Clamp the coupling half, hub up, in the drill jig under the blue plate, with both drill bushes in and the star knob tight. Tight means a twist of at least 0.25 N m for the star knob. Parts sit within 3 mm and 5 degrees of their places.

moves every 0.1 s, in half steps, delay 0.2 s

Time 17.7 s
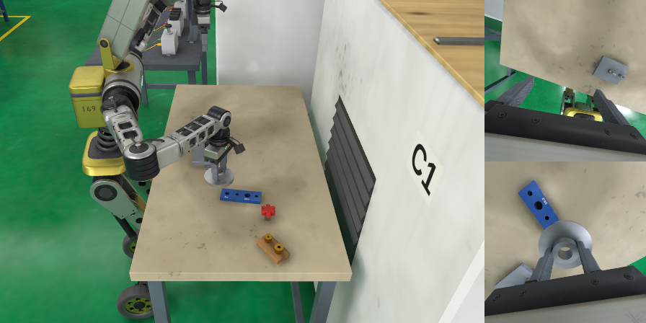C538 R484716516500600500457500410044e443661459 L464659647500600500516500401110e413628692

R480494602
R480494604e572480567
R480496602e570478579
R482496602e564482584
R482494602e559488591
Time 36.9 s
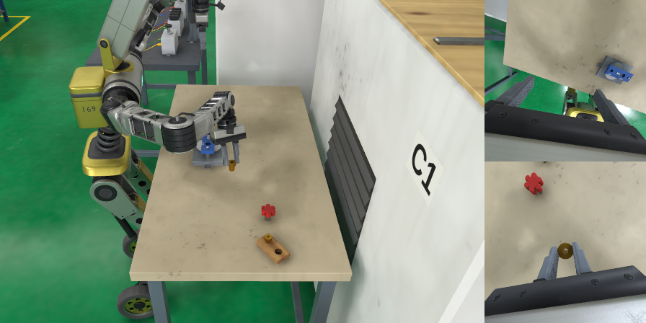C538 R493715529514594469409500460027e464653478 L462659652500600500516500401110e409630694

R455498595e546494582
R453500596e541492589
R453502596
R455502595
R461504584
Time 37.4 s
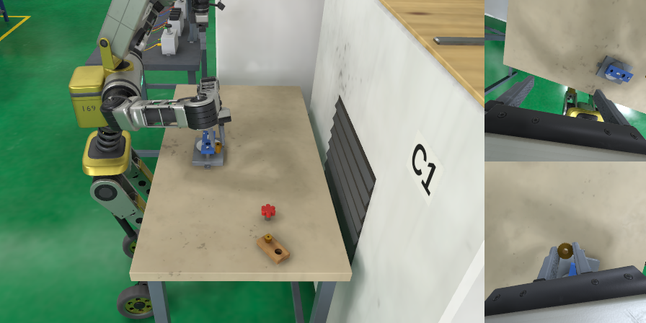C538 R480716556514594469409500459027e476650502 L462659652500600500516500401110e409630695

R467508569500500500500
R476508548
R486506528
R494502513
hold
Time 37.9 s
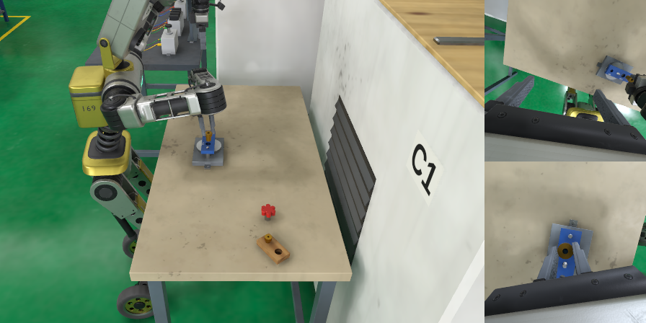C538 R472717572514594468409500460027e479651519 L462659652500600500516500401110e409630695

hold
hold
R502510500
R502520498
R500524498
R500526500502500500500
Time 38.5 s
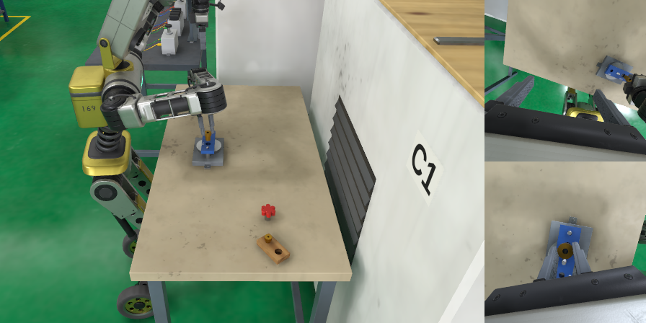C538 R472719573514594469409500460027e479652521 L462659652500600500516500401110e409630695

R500526500
R500524500
R500520500
R500518500
hold
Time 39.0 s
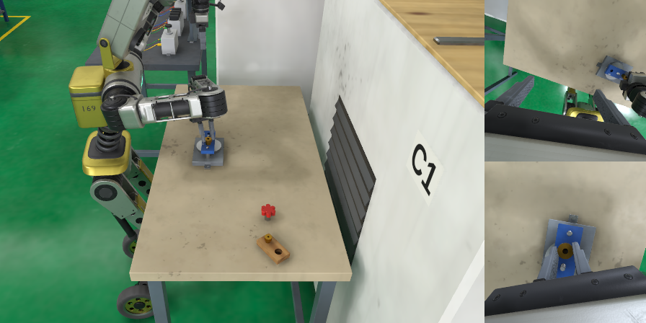C538 R472726573514594469409501460027e480656522 L462659652500600500516500401110e409630695

R500502500
hold
hold
R500502500500500500515
hold
hold
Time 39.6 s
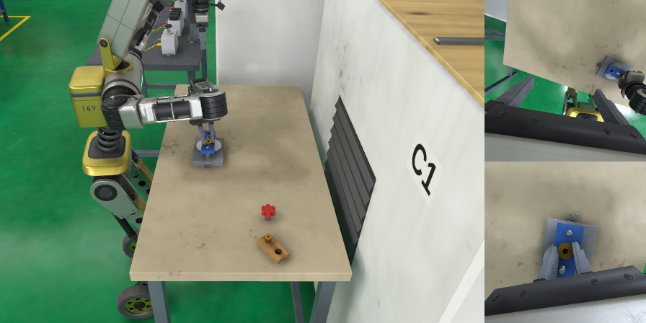C538 R472728573514594469409501460027e480657522 L462659652500600500516500401110e409630695

hold
R500494500
R500482500
R501472496
R506470487
R514476470502500502500
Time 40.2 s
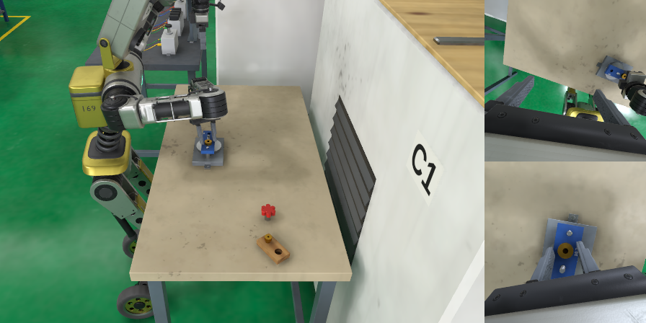C538 R472726573514594469409501460042e480656522 L462659652500600500516500401110e409630695

R523486448505500503500
R532494429507500503500e481492412
R540498413507500503500
R543498407507500503500
R543498405507500503500
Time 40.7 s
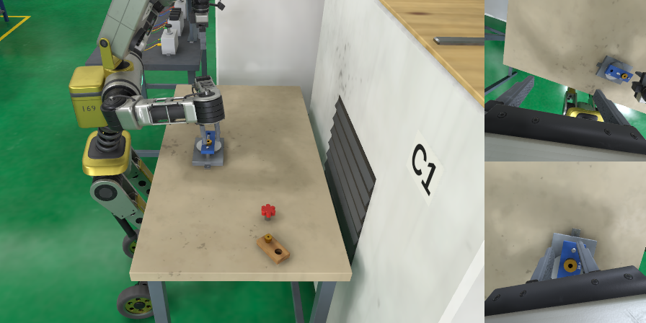C538 R477721561513595472409500460042e477652507 L462659652500600500516500401110e409630695

R543498405507500503500
R545500405507500503500
R545500405507500503500
R543500405508500503500e440510434
R543500405508500503500
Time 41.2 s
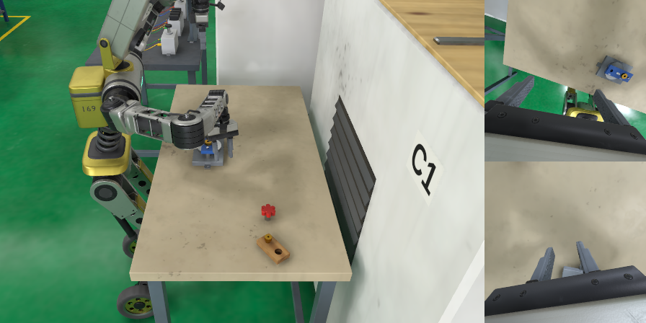C538 R489720535509597479409500460042e464656478 L462659652500600500516500401110e409630695

R545500405507500503500
R545500405507500503500 L500500500
R545500405508500503500
R543500405508500503500
R543500405507500503500
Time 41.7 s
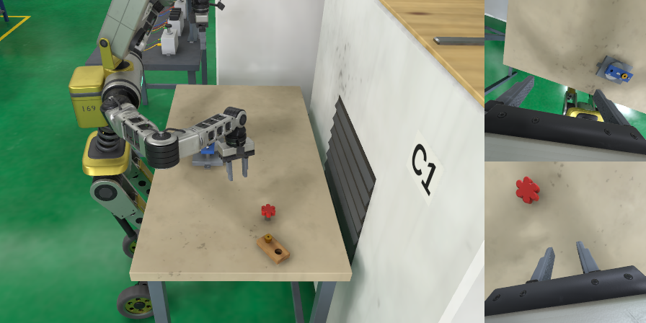C538 R502721509506599487408500460042e449659463 L462659652500600500516500401110e409630695

R545500405507500503500
R545500405508500503500
R543504405508500503500e511498507
R543512407507500503500e522494515
R541524417504500501500e531502520
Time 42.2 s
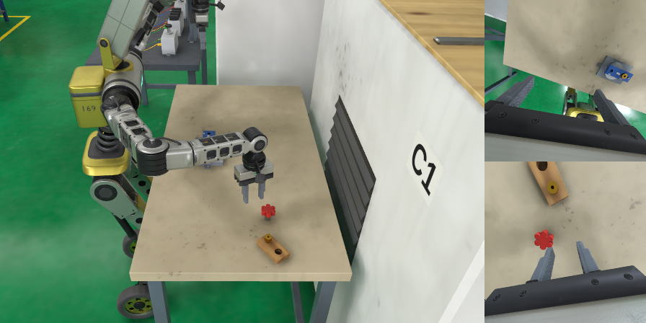C538 R514721482502600496408500460042e445662460 L462659652500600500516500401110e409630695

R535536430e535514521
R523538450500500500500
R514528472
R508516489
hold
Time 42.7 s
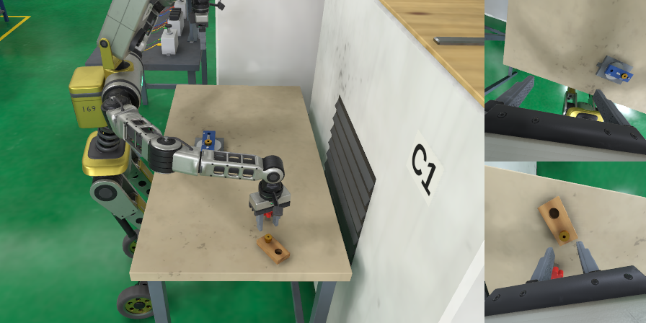C538 R524728460500600500408500460042e452664465 L462659652500600500516500401110e409630695

R502502500
hold
hold
R500506502
R498514500
R498526500
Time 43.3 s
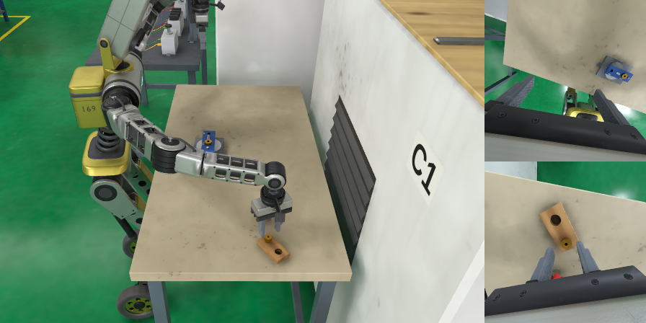C538 R525730459500600500408500460042e454665466 L462659652500600500516500401110e409630694

R498534498
R500528500
R500518500
R500508500
hold
